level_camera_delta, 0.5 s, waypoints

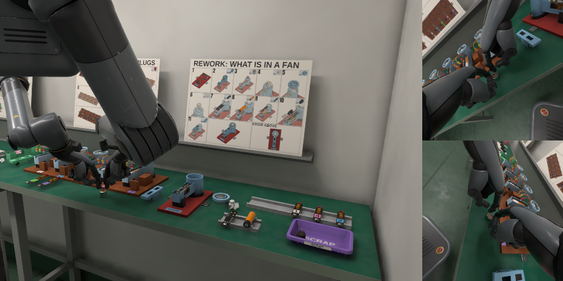R -280 371 883, 9 99 -10, -65 13 75, 0, tips 35 77 94, 30 110 120, 6 40 65, -13 38 60. L -387 371 861, -4 99 -13, -32 -13 -94, 0, tips 35 -77 94, 30 -110 120, 6 -40 65, -13 -38 59. Base. Camera 418, 1 23 97, 100 -2 0

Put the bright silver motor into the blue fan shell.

R496507499500500500500t500499500i500500500m500499501r500500500 L505506501t500500500i500500500m500500500r500500500 B500500500
